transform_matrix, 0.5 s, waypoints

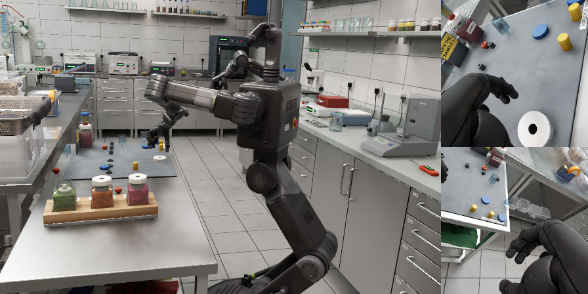R 399 -339 303, 0 0 -100, 97 25 0, 30, tips 15 25 125, 24 69 126, 6 69 125, -10 40 66, -21 39 60. L 536 -13 72, 0 1 -100, -99 11 0, 78, tips 15 0 125, 24 -93 126, 6 -94 125, -10 -40 66, -21 -39 60. Base. Camera -530 1485 585, 43 -86 -26, -89 -45 5
right matrix: -0.247 0.969 0.001 0.399 0.969 0.247 0.001 -0.339 0.001 0.001 -1.000 0.303; gripper: 0.030; thumb: 0.015 0.025 0.125; index: 0.024 0.069 0.126; middle: 0.006 0.069 0.125; ring: -0.010 0.040 0.066; little: -0.021 0.039 0.060
left matrix: -0.107 -0.994 -0.001 0.536 -0.994 0.107 0.007 -0.013 -0.007 0.002 -1.000 0.072; gripper: 0.078; thumb: 0.015 0.000 0.125; index: 0.024 -0.093 0.126; middle: 0.006 -0.094 0.125; ring: -0.010 -0.040 0.066; little: -0.021 -0.039 0.060
base: 0.000 0.000 0.000

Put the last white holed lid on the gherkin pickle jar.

right matrix: -0.247 0.969 0.000 0.399 0.969 0.247 0.002 -0.339 0.002 0.001 -1.000 0.303; thumb: 0.015 0.024 0.125; middle: 0.006 0.070 0.125; ring: -0.010 0.041 0.065
left matrix: -0.108 -0.994 -0.001 0.532 -0.994 0.108 0.001 -0.013 0.000 0.001 -1.000 0.020; index: 0.024 -0.094 0.126; ring: -0.010 -0.041 0.066
